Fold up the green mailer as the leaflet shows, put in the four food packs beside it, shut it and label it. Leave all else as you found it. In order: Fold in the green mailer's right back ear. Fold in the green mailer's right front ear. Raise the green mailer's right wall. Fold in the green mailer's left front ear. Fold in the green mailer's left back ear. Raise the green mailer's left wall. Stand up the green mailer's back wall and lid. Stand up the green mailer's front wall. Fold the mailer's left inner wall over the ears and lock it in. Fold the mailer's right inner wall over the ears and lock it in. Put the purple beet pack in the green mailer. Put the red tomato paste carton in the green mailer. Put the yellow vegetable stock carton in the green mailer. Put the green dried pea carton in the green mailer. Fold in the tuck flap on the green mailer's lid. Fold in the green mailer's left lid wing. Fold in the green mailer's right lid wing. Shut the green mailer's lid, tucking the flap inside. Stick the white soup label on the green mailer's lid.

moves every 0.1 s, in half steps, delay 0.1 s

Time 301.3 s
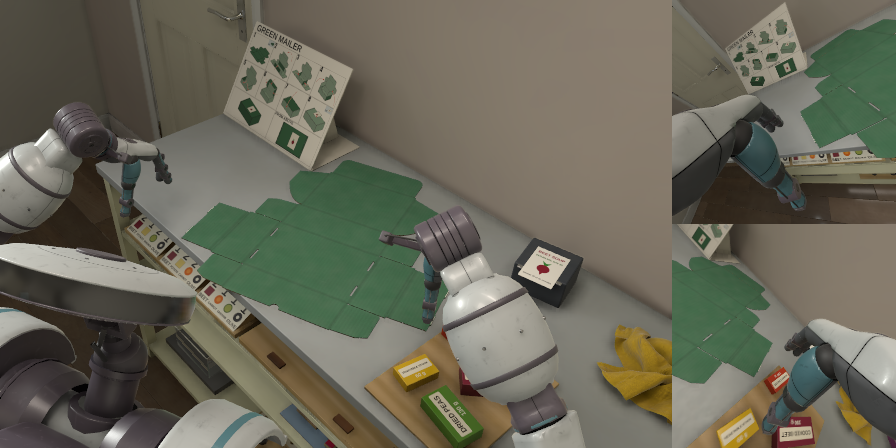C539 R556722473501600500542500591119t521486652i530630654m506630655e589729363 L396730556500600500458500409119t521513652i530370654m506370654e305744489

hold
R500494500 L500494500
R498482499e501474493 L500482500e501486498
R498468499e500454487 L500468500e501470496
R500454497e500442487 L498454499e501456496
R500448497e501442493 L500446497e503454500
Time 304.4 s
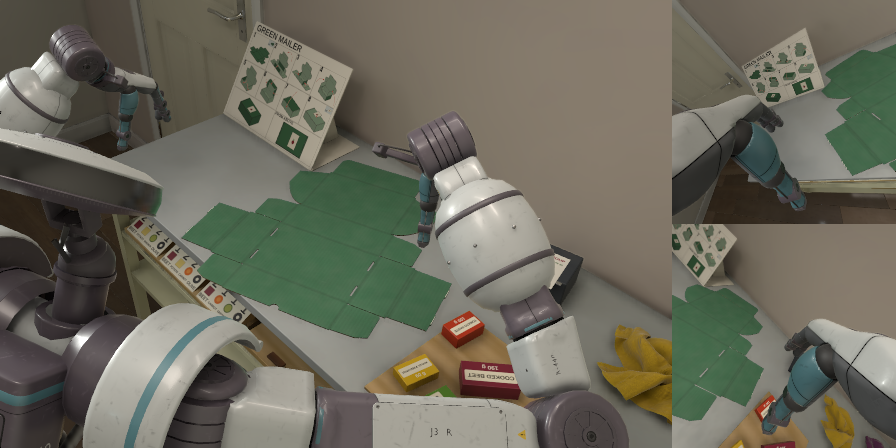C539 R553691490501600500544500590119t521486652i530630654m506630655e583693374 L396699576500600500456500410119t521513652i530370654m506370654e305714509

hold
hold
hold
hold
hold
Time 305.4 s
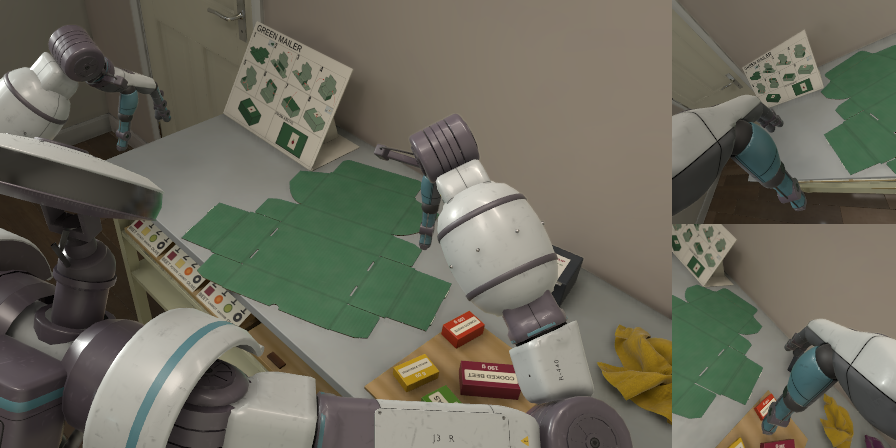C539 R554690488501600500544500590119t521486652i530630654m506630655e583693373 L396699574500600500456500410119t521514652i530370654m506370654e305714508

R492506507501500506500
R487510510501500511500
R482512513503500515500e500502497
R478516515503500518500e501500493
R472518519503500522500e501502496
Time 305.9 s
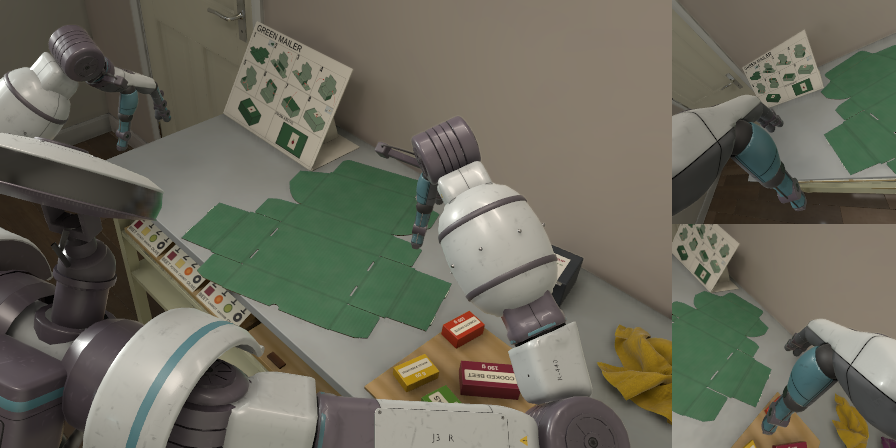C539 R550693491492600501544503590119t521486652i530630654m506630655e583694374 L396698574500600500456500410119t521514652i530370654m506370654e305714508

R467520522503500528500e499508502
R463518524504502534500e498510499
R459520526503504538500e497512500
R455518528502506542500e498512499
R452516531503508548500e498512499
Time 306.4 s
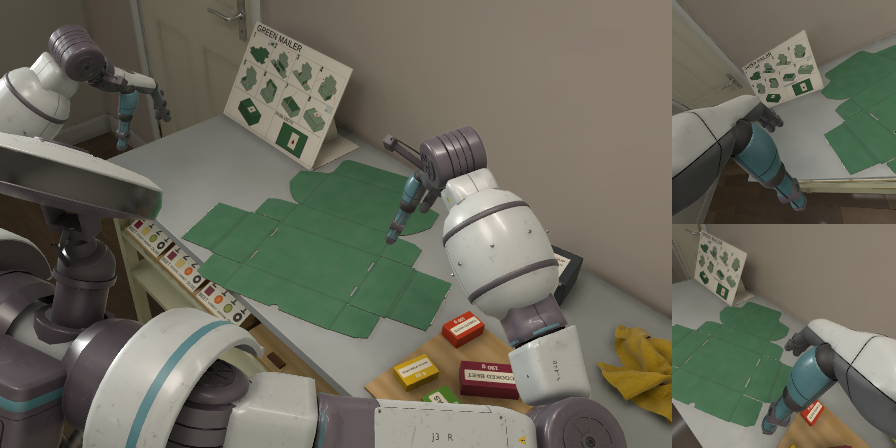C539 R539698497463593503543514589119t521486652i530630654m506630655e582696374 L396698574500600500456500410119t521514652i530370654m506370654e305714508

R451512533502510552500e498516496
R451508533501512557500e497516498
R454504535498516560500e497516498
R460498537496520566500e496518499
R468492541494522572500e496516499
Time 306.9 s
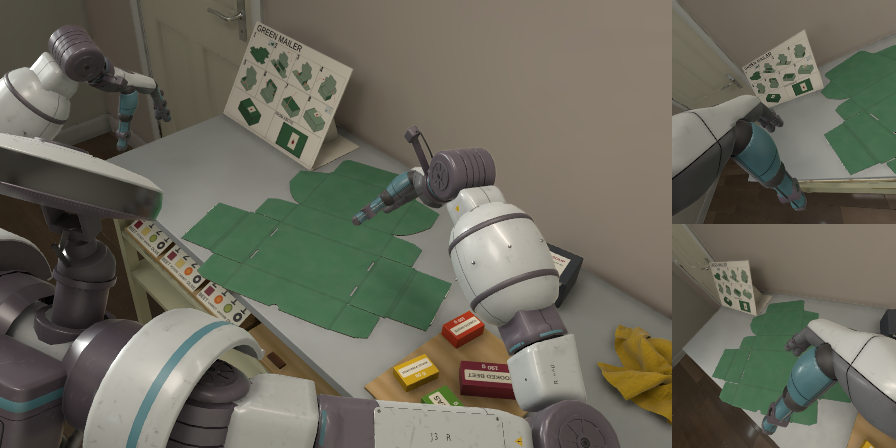C539 R524699506423563509540537584119t521486652i530630654m506630655e582700374 L396698574500600500456500410119t521514652i530370654m506370654e305714508

R478490547491524575500e496518499
R491486549489528578500e495520496
R506486553484532582500e495522496
R525488558481536585500e495522493
R544494561479538588500e494524495
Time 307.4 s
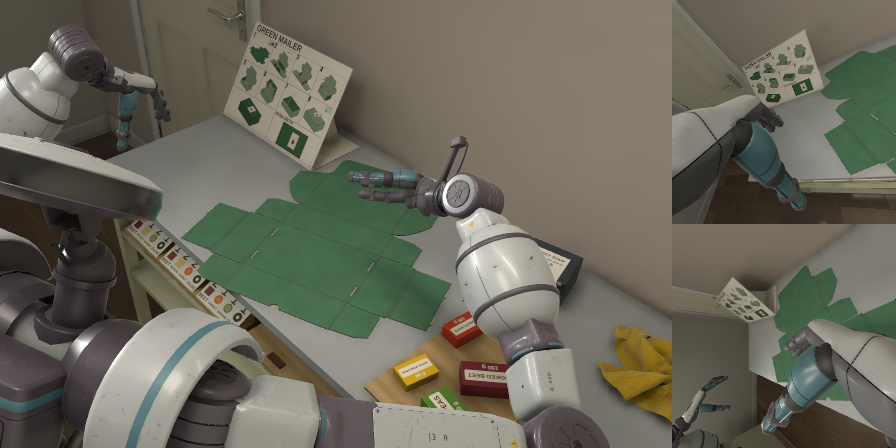C539 R520693520404500528521569569119t521486652i530630654m506630655e580705375 L396699574500600500456500410119t521514652i530370654m506370654e305714508

R565506562476542588500e494522495
R583520563473544591500e492524497
R599532561474546594500e492524497
R611548560472548596500e492524501
R616556557474548594500e491526505
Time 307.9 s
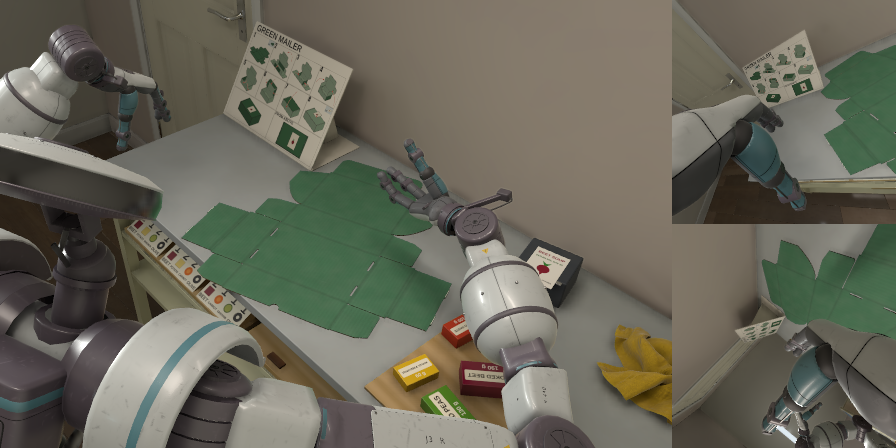C539 R543694539449445566476583550119t521486652i530630654m506630655e578711375 L396698574500600500456500410119t521514652i530370654m506370654e305714508

R609554549477548589500e491524511
R594548542482548583500e492522517
R571532539487546574500
R550516537492542565500
R527498534495538557500
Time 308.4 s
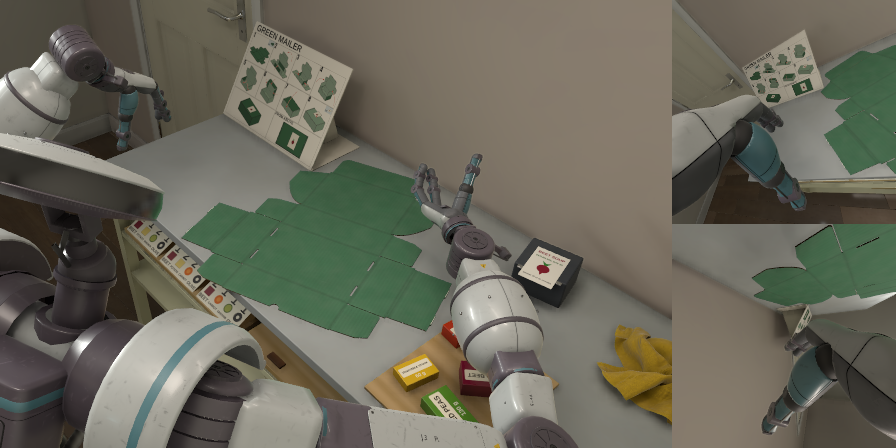C539 R571706552525448582441558555119t521486652i530630654m506630655e576718379 L396698574500600500456500410119t521514652i530370654m506370654e305714508

R508486532494534552500e487514548
R492476529494532546500e486514553
R481478523492530545500e485512554
R478488518489528545500e484510556
R480500515484526546500e484508556
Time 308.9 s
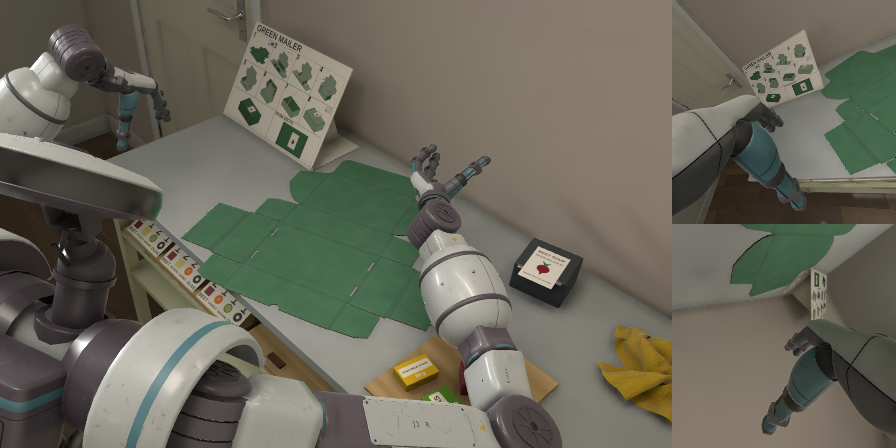C539 R573704559567475570438534571119t521486652i530630654m506630655e572722391 L396698574500600500456500410119t521514652i530370654m506370654e305714508

R486520512479524549500e484506556
R492542507473524553500e483502553
R502558501468522553500e484498549
R507566495466518552500e488494544
R506570492464516551500e490492538
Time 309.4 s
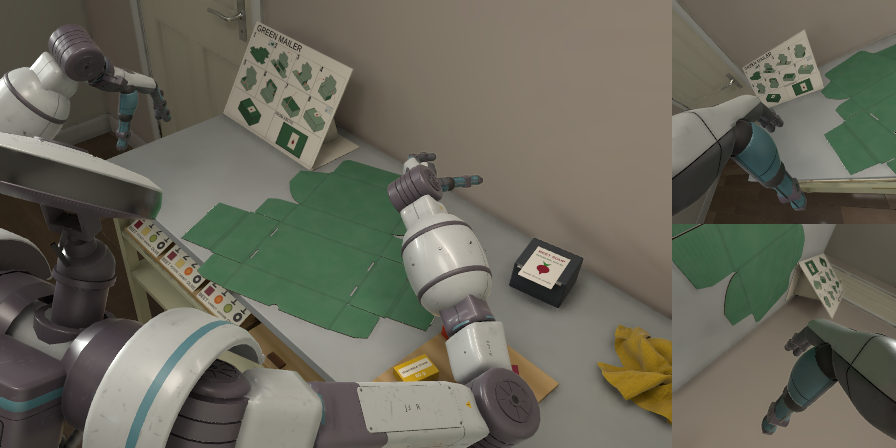C539 R572717560580526553441524577119t521486652i530630654m506630655e567723405 L396698574500600500456500410119t521514652i530370654m506370654e305714508

R506566489466514549500
R500560487467512548500
R492556484468510546500
R487544482472508544500
R482536481474506543500e497488520
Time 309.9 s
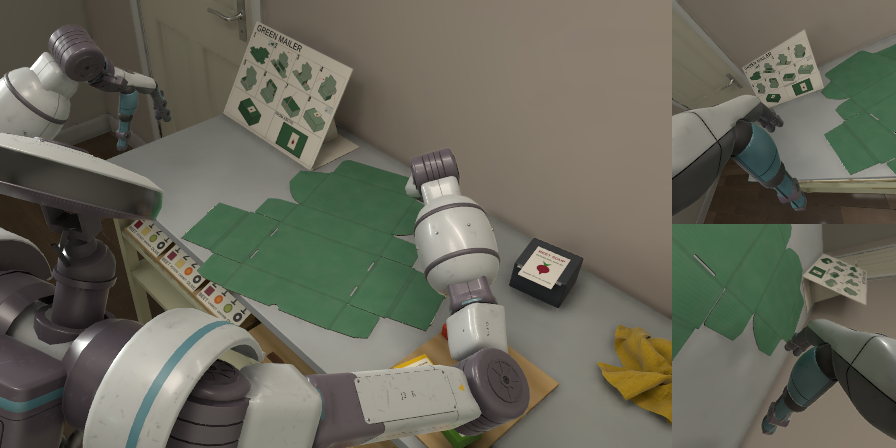C539 R571736556563571530439522577119t521486652i530630654m506630655e565721414 L396698574500600500456500410119t521514652i530370654m506370654e305714508

R478528480475502541500e498484522
R474520482476502540500e495488522
R472512480477500538500e494490521
R471508482480498535500e494490521
R472500483482498532500e493490518
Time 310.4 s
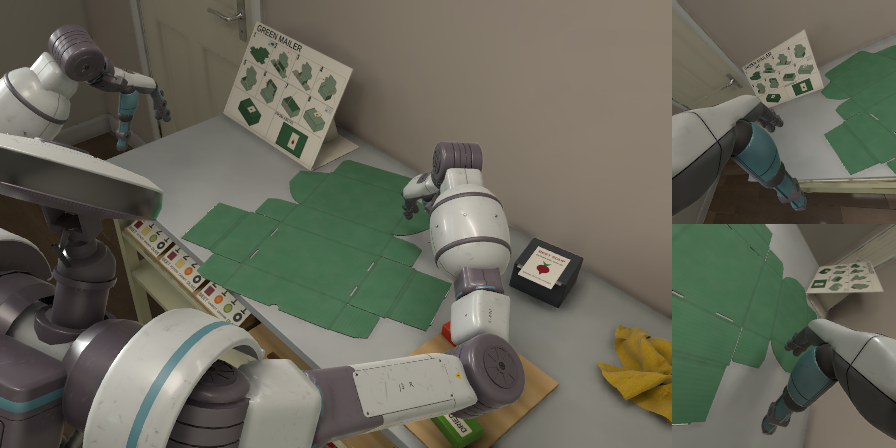C539 R563743549533594510434515573119t521486652i530630654m506630655e564718419 L396698574500600500456500410119t521514652i530370654m506370654e305714508

R472496483483498530500e493492518
R474492484485498529500e495492516
R477490487487496526500e496492515
R479488488488496524500e497492513
R482488488489496520500
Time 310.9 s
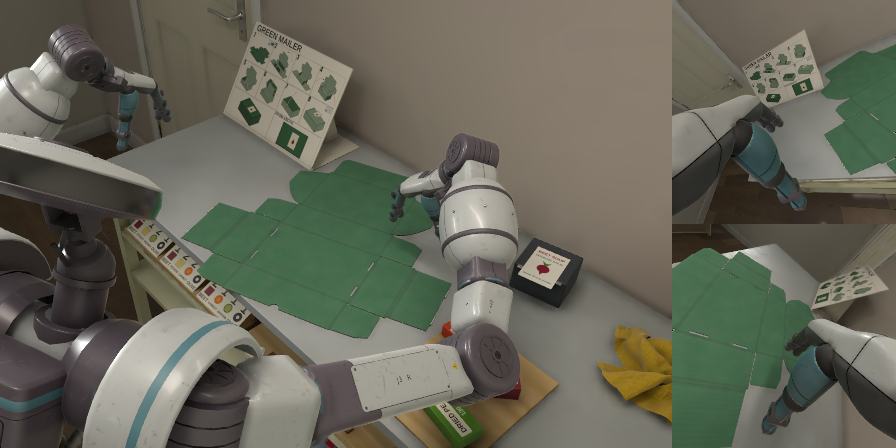C539 R555741544508600498428507569119t521486652i530630654m506630655e562716424 L396698574500600500456500410119t521514652i530370654m506370654e305714508

R485488490491498518500
R485488493493498515500
R488490493494498513500
R492492494497498510500
R497494495497498508500e502492501
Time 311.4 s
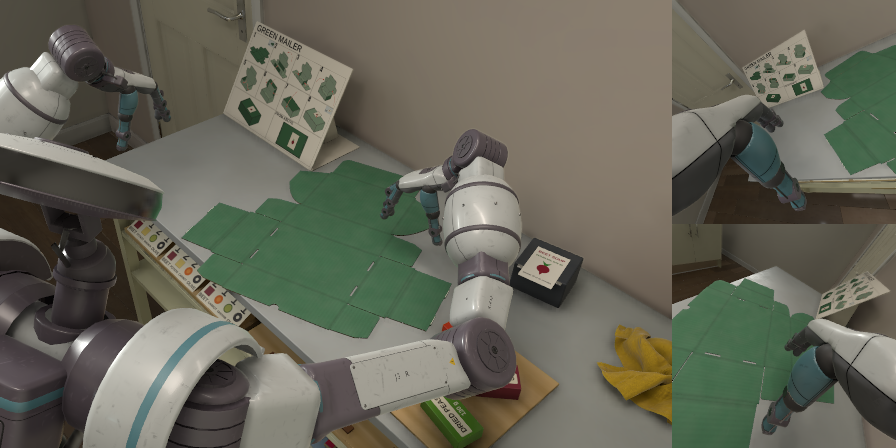C539 R550738542493599491426501567119t521486652i530630654m506630655e561716426 L396698574500600500456500410119t521514652i530370654m506370654e305714508

hold
R500498500
hold
hold
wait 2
Ri498500500m500484500
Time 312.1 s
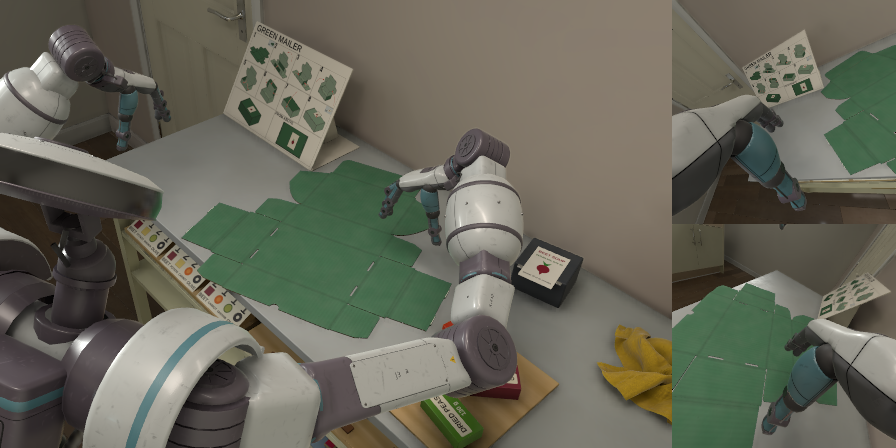C539 R550737541491599490426500567119t521486652i530630654m506630655e561715426 L396698574500600500456500410119t521514652i530370654m506370654e305714508

Ri495500500m500452488
Ri493500499m502432459
Ri494500499m503447443
Rm503476455
hold
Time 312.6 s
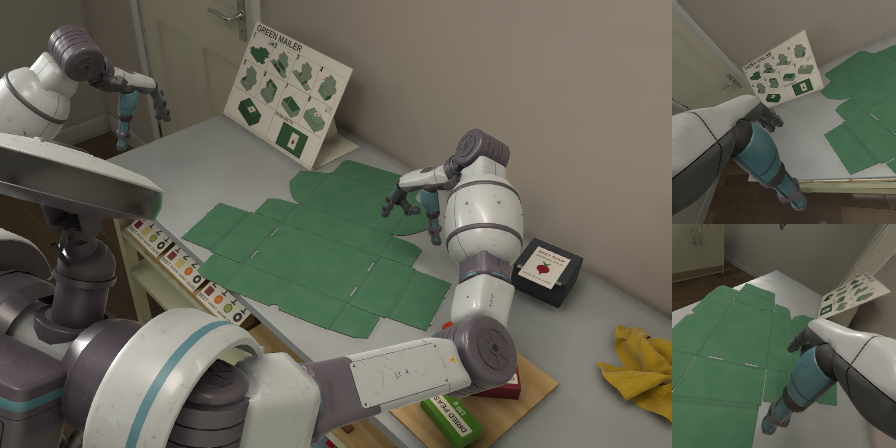C539 R550737541491599490426500567086t521486652i522629653m508556605e561715426 L396698574500600500456500410119t521514652i530370654m506370654e305714508

Rm500499494
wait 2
Li499500500m500508500
Li496500500m500532494
Li493500499m501561471
Li493500499m502562446
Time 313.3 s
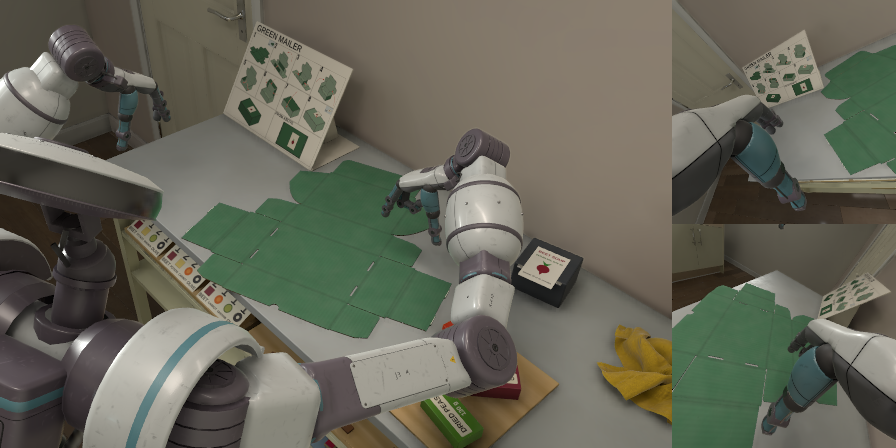C539 R550737541491599490426500567085t522486652i522629653m508554593e561715426 L396698574500600500456500410116t521514652i528371654m506384653e305714508

Lm502537453
hold
Lm501503491
Lm501501494
Rt500501500i500493502 Lt500497501i500502501
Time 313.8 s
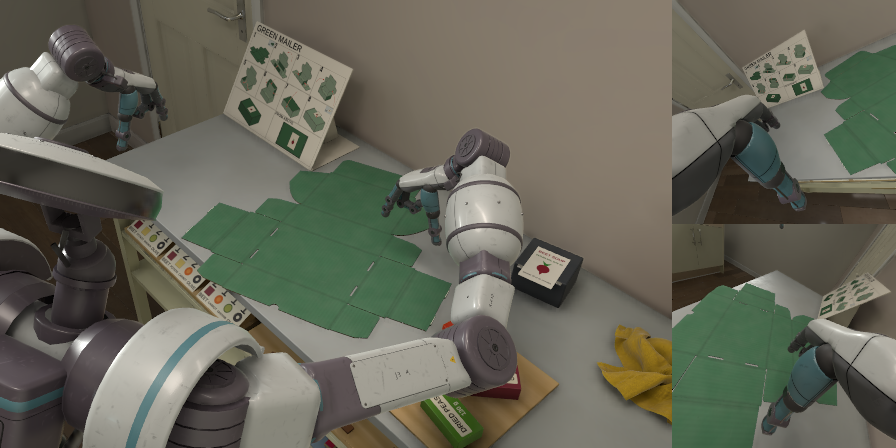C539 R550737541491599490426500567085t522486652i522629653m508554593e561715426 L396698574500600500456500410085t521514652i521371653m508446598e305714508

R502516507500496500500t500504501i500488502 L518508494500508500500
R504538514497492500500t500507501i500487501 L541520484500518500500m500500499
R509556520496488499500t500509501i500489500 L567534477500530500500
R511564524496488499500t500510500i500490500 L588542470500538500500i500501500
R511566524496488499500t500511500i500490500 L597546465500544500500
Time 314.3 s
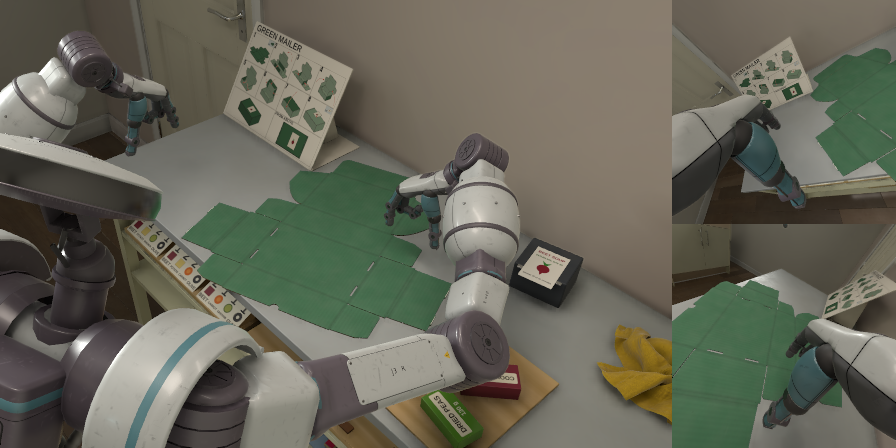C539 R550744543491599488422501563070t522494653i522614654m508554593e558715431 L404702571500600500445500416081t522511653i521373653m509446593e309717509

R510566523498486499500t500511500i500489494 L600546462498544499500
R510560523498488499500t499511500i501490488 L600544462498544499500
R508552519497490498500t500509498i502491484 L600546465500544497500
R506532512t501510491i503492487 L600546465500546497500
R502512504500496497500t502511484 L600548462500546500500
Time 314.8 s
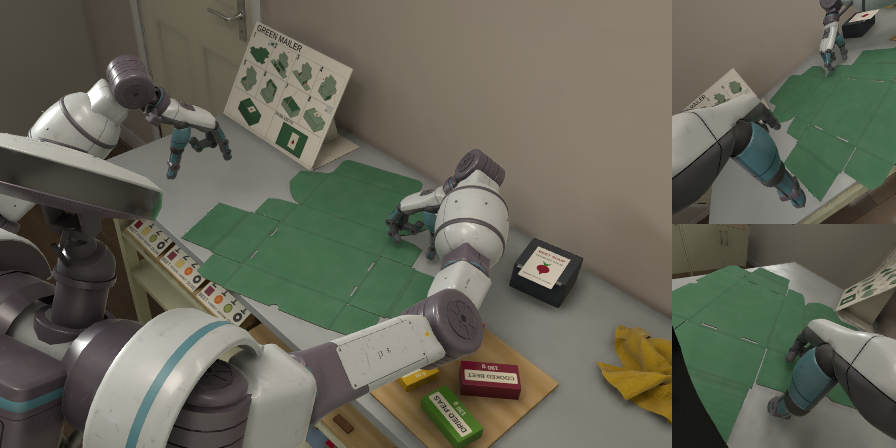C539 R553761549493598484416503554044t521511653i523596642m508554593e550715442 L431715562500600500416500445081t522511653i522374653m509446593e324726514

Rt502510483i501496498 L600546462500544500500
Rt501509489i500496500 L600546462500544497500
Rt500504495i500497500 L598544463500544497500
Rt500502499 L598546463498544499500
Rt500501500 L600546465500544500500
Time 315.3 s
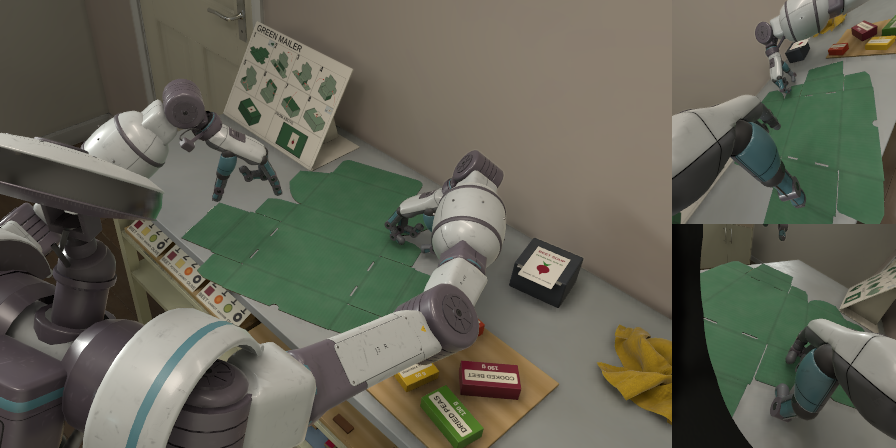C539 R554762550494598483415504552024t524526634i525588635m508554593e549714444 L458727553500600500401500484081t522511653i522373653m509446593e344733517

Rt500502500 L598548463500544500500
Ri500499499 L590554467501540498500
Rt500502500i500500499 L578566470500534497500
Ri500500501 L552572480500524497500
Ri500500501 L529574490500514500500
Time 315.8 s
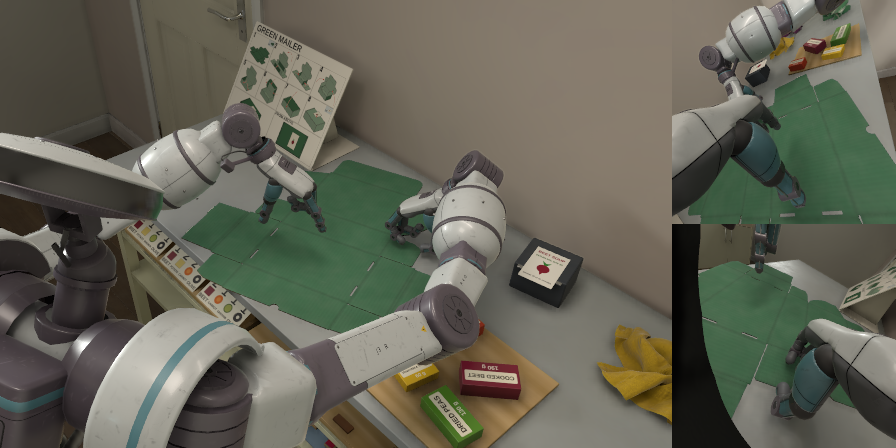C539 R554762550494598483415504552022t524528633i525587634m508554593e549714444 L483742544500600500403500523081t522511653i522373653m509446593e366737517

L511568496
L504556498
L498536499
hold
L500500500
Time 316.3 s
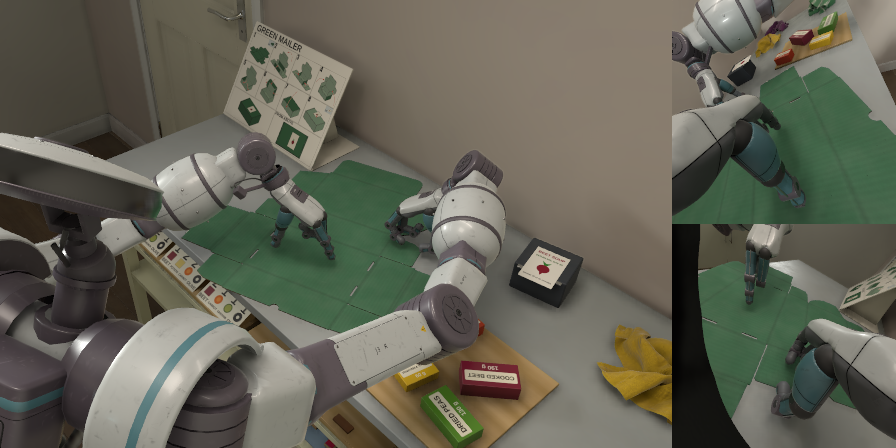C539 R554762550494598483415504552021t524529634i525587636m508554593e549714444 L487758543499600500404500529081t522511653i522373653m509446593e368743513

hold
Ri503495502m499493497
Ri504491501m499498491
Ri504487494m499499490
Ri503487494m500500491
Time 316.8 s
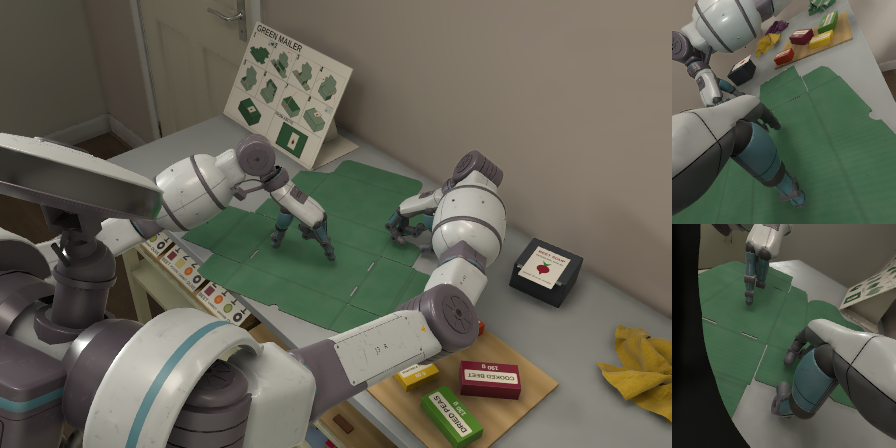C539 R554762550494598483415504552016t524529634i528582637m508550589e549714444 L487758543500600500404500529081t522511653i522373653m509446593e368743513

Ri502487493
Ri501488492
Ri500489491
Ri499490491
Ri498491490
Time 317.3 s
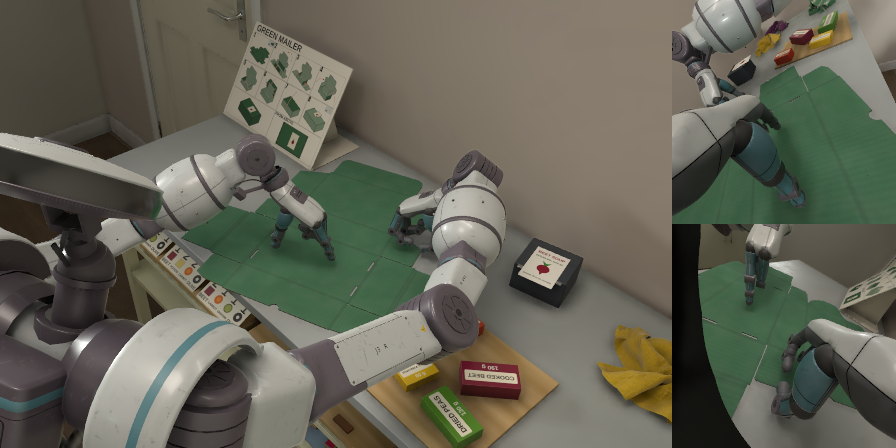C539 R554762550494598483415504552006t524529634i531561624m508550580e549714444 L487758543500600500404500529081t522511653i522373653m509446593e368743513

Ri499491490
Ri499492490
Ri499493489
Ri499494489
Ri499495489
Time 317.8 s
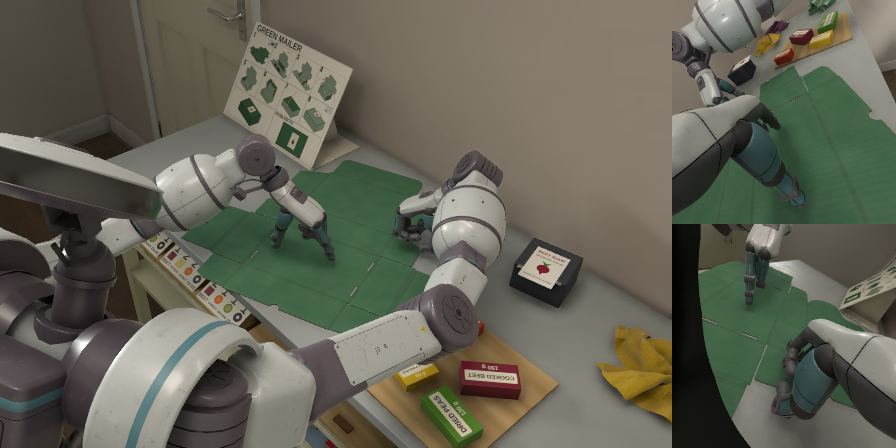C539 R554762550494598483415504552000t524529634i529547608m508550580e549714444 L487758543500600500404500529081t522511653i522373653m509446593e368743513

Ri500496489 L500514500
Ri500499492 L500530500
Ri500501494 L500540500
Ri500502495 L500538500
Ri500502496 L500540500500500500500
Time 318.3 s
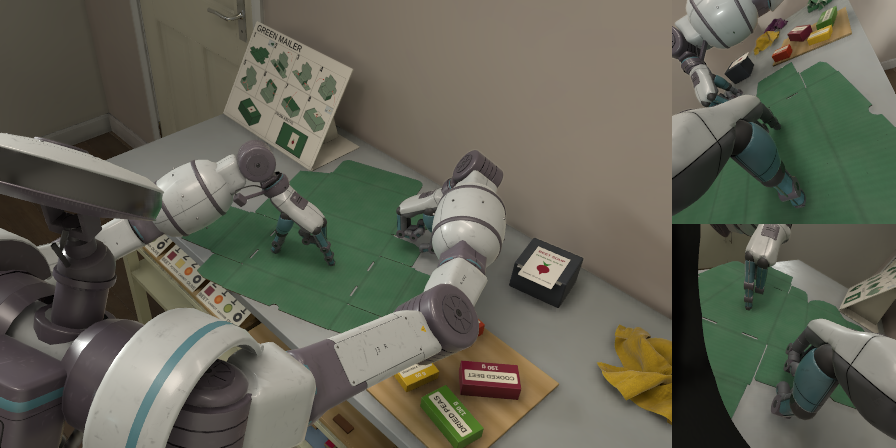C539 R554762550494598483415504552000t524529634i528543592m508550580e549714444 L487763543500600500404500529082t522512653i521373653m509446593e367745512

Ri501502496 L499546502
Ri501503496 L499548504
Ri500503496 L499548504
Ri500503497 Lt502498501i502499500
Ri500503497
